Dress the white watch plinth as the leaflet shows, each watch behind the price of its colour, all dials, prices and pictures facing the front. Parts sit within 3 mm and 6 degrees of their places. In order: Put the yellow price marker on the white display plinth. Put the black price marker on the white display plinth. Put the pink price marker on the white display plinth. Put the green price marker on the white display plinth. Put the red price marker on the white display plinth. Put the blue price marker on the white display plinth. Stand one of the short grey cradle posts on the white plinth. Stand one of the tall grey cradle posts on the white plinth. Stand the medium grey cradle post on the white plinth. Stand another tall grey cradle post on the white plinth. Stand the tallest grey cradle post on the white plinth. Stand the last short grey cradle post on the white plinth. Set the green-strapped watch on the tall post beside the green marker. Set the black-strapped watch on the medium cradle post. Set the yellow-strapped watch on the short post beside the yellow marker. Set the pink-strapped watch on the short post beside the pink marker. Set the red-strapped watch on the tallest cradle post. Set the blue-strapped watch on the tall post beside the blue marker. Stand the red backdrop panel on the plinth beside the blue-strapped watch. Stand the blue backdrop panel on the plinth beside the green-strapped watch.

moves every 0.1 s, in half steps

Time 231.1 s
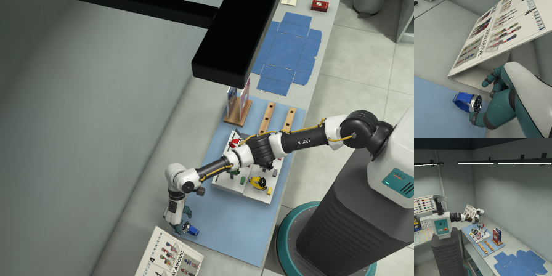C561 R456824335523597488455499410035t515512624i515581625m506543574r490540566l479539560e530775387

R503502500502502499500
hold
hold
R504514502500498503500
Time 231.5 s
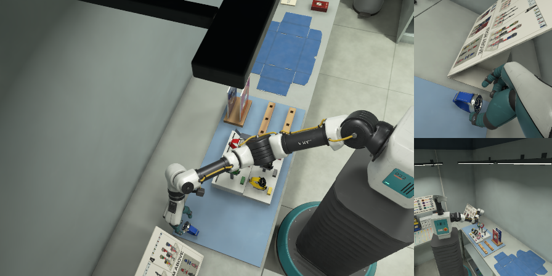C561 R456825335523597488455500411035t515512624i515581625m506543574r490540566l479539560e530775386

R504530502
R504536502
R502528499
R503520500
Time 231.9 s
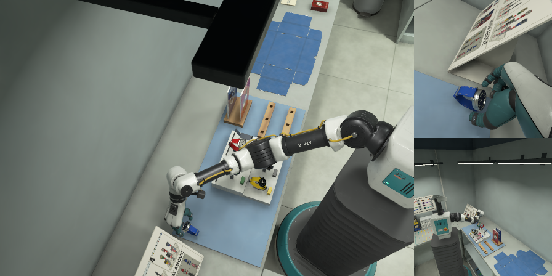C561 R456832335523597488456500410035t515512624i515581625m506543574r490540566l479539560e531776384

R504510499
hold
hold
R504496502
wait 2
